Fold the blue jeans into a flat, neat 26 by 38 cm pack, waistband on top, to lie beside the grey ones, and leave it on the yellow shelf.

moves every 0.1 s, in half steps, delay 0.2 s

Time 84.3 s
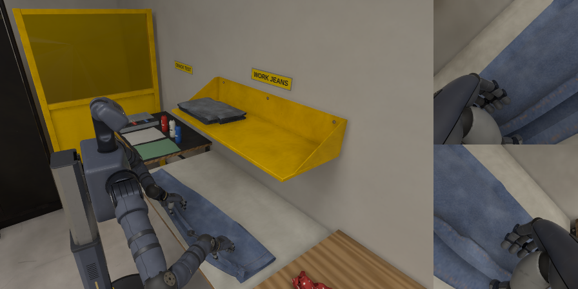C527 R509759479508599510561488578048t515515625i521578625m504579625r487579622l472581609e461687386 L450759553511599507415513448048t515484624i521422626m504422626r487421622l473419609e382713607

R500524500 L500522500e500500500
R500518500 L497518500
R500512500 L500512500
L500506500
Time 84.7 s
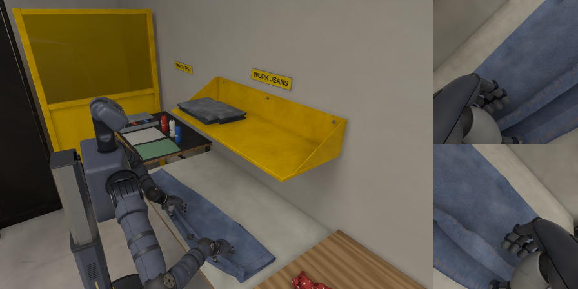C527 R508764479508599510561488578048t515515625i521578625m504579625r487579622l472581609e460690387 L450764553511599507415513448048t515484624i521422626m504422626r487421622l473419609e382713606

R500502500
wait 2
Rt500506500i500496500m500496500r500496500l500495500 Lt500496500i500505499m500505499r500504500l500503500
R501500501i500495500r500495500l500494500 L501500501t500495500i500506499r500505500l500504500
Rt500506500i500495500m500496500r500495500l500494500 Lt500495500i500506500m500505500r500505500
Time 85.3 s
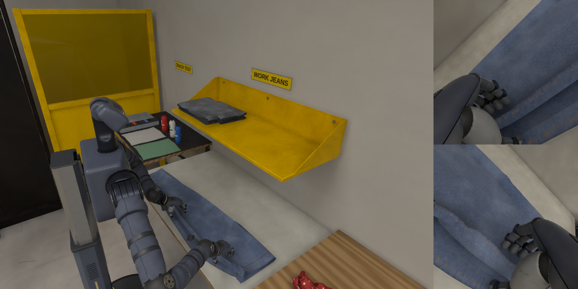C527 R508765479508599510561488578048t515516625i521578625m504579625r487579622l472581609e460690387 L450765553511599507415513448047t515484624i521422626m504422626r487421622l473419609e381714606

R502500504t500505500i500495500m500496501r500495500l500494500 L503500503t500496500i500504500m500504500r500505500l500504500
Rt500505500i500495500m500496501r500495500l500495500 L503500503t500496500i500504500m500504500r500505500l500504500
R501500501t500505500i500495500m500495500r500495500l500495500 Lt500496500i500505500m500505500r500505500l500504500
R501500501t500505500i500495500m500494500r500495500l500495500 L501500501t500496500m500504500r500505500l500504500
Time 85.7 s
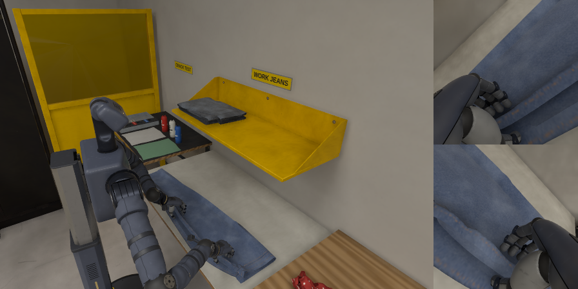C527 R509765480508599510561488578036t515522625i521572625m504574625r487573622l472573609e460691387 L450765553511599507415513448036t515479624i521429625m504428625r487427622l473424609e382713606

R503500503t500505500i500495500m500494500r500495500l500495500 L503500503t500496500i500504500m500504500r500505500l500504500
Rt500505500i500495500m500495500r500495500l500495500 Lt500496500i500505500m500505500r500505500l500505500
R501500501t500505500i500495500m500494500r500495500l500495500 L503500500t500496500i500505500r500506500l500505500
R500500503t500505500i500495500m500494500r500494500l500495500 L503500500t500496500i500505500m500505500r500506500l500505500
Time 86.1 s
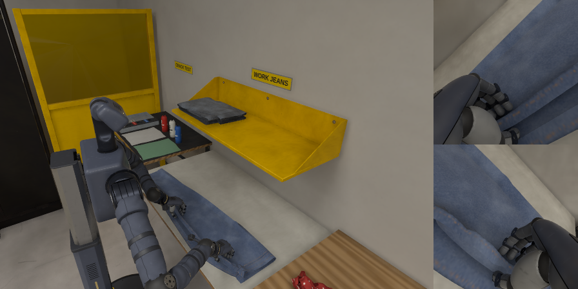C527 R509765480508599510561488578023t515528625i521566625m504567626r487566622l472567609e460691388 L451765554511599507415513448026t515475624i521434625m504433625r487434622l473429609e382713606

R500500503t500505500i500495500m500494500r500494500l501495500 L503500503t500496500i500505500m500505500r500506500l500505500
R501500501t500506500i500495500m500494500r500494500l501495500 Lt500496500i500505500m500505500r500506500l500506500
R503500503t500506500i500494500m500494500r500494500l500495500 L501500501t500495500i500505500m500505500r500506500l500506500
Rt500507499i500494499m500494499r500494500l500495500 L503502500t500495500i500506500m500505500r500506500l500506500
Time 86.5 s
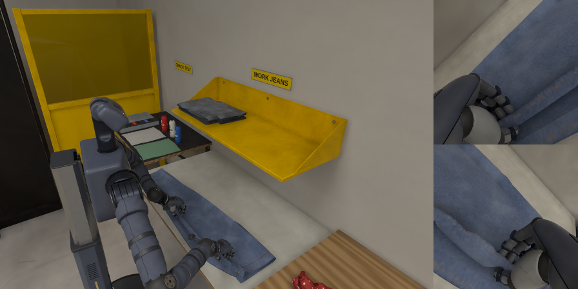C527 R509765481508599510561488578010t515534625i521560626m504559626r487558622l472560609e461692388 L452765554511599507415513448014t515469624i521441626m504440625r487442622l472436609e382713606

R501500501t500506499i500494499m500494499r500494500l500495500 Lt499495500i500506500m500505500r500506500l500506500
Rt500507499i500494499m500494499r500494500l500495500 L501500501t499494500i500507499m500506500r500506499l500506500
Rm500494500r500495500l500495500 Lt500492499i500508498m500506499r500505499l500506500
Rt500503499i499494499m500494499 Lt500491499i500507498m500506499l500506500
